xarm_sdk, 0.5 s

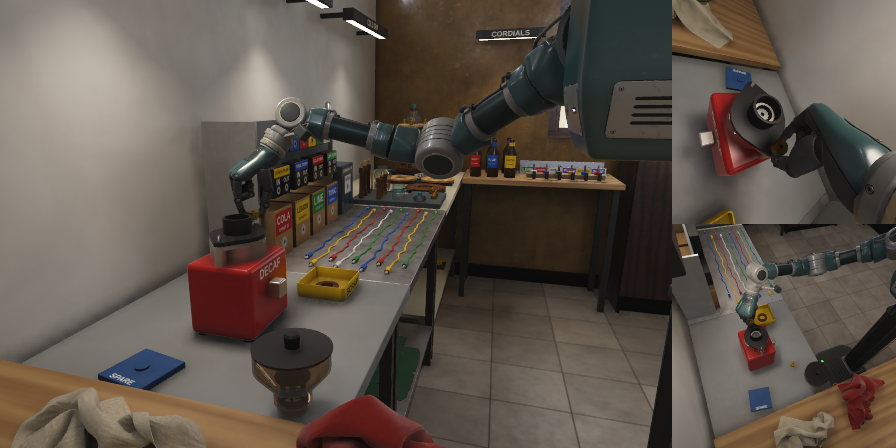R 681 -205 943, 1 0 -100, 70 71 1, 11, tips 16 26 124, 16 60 125, 7 45 63, -10 43 56, -22 42 51. Base. Camera 183 675 1167, 32 -92 -25, -94 -33 -1
arm.set_servo_cartesian([681.3, -204.8, 942.7, 179.4, 0.2, 135.4])
arm.set_gripper_position(99)
arm.move_thumb(15.8, 26.3, 124.2)
arm.move_index(15.5, 60.3, 125.3)
arm.move_middle(6.8, 44.8, 62.6)
arm.move_ring(-10.5, 42.8, 56.1)
arm.move_little(-22.1, 41.7, 50.5)
base.move(0.0, 0.0, 0.0)

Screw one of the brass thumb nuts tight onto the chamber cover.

arm.set_servo_cartesian([681.8, -204.4, 931.0, 179.4, 0.2, 135.4])
arm.set_gripper_position(0)
arm.move_thumb(17.1, 41.2, 120.2)
arm.move_index(17.7, 46.5, 120.5)
arm.move_middle(6.8, 44.8, 62.5)
arm.move_ring(-10.7, 43.0, 56.1)
arm.move_little(-21.8, 41.7, 50.4)
